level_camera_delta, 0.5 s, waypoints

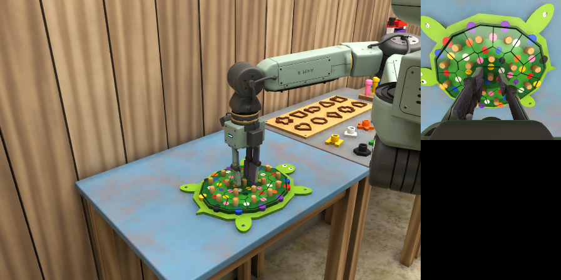R 70 452 776, 0 100 0, -82 0 -57, 31. Base. Camera 497, -1 41 91, 100 3 0

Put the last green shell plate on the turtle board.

R542422516500514500500 B500500500
